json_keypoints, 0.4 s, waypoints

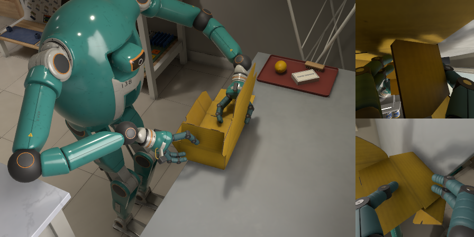R 446 -144 877, 62 53 -58, -51 -28 -81, 64, tips 0 -41 140, 12 40 142, -12 40 142. L 506 93 834, 20 -86 -48, 98 13 18, 85, tips 0 52 146, 12 -51 146, -12 -51 147. Base. Camera 896 -901 1835, -40 62 -68, 88 47 -8
{"right": {"points": [371.4, -207.9, 946.6, 467.2, -132.2, 911.3, 424.3, -156.0, 843.3], "thumb": [0.0, -40.6, 140.0], "index": [11.5, 40.2, 141.6], "middle": [-11.5, 40.5, 141.7]}, "left": {"points": [481.8, 195.6, 890.7, 557.2, 99.5, 843.0, 454.4, 86.0, 824.3], "thumb": [0.0, 51.8, 145.5], "index": [11.5, -50.7, 146.0], "middle": [-11.5, -50.7, 146.8]}, "base": [0.0, 0.0, 0.000]}

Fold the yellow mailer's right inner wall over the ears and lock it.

{"right": {"points": [374.4, -187.5, 957.0, 465.5, -114.9, 906.0, 422.8, -152.8, 844.7], "thumb": [0.0, -41.2, 140.7], "index": [11.5, 39.9, 141.6], "middle": [-11.5, 40.0, 141.6]}, "left": {"points": [478.2, 195.0, 876.4, 556.1, 100.7, 828.3, 452.0, 87.2, 805.9], "thumb": [0.0, 49.8, 145.8], "index": [11.5, -57.7, 147.1], "middle": [-11.5, -51.1, 146.7]}, "base": [0.2, 0.2, 0.000]}
